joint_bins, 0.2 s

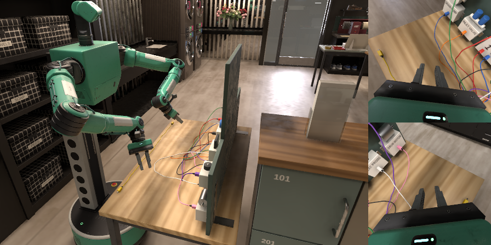R joints 81 48 -120 122 -146 91 -44, 502 -309 953, 44 -46 -77, -73 -69 0, 28. L joints 73 33 -109 117 38 -104 140, 506 196 957, 44 48 -76, 74 -67 0, 28. Torso joints 780. Base. Camera 955 -1148 1649, -27 85 -45, 96 29 -1

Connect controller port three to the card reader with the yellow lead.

120 126 132 130 137 146 153 64 121 143 130 134 134 120 147 64 128 128 128 128
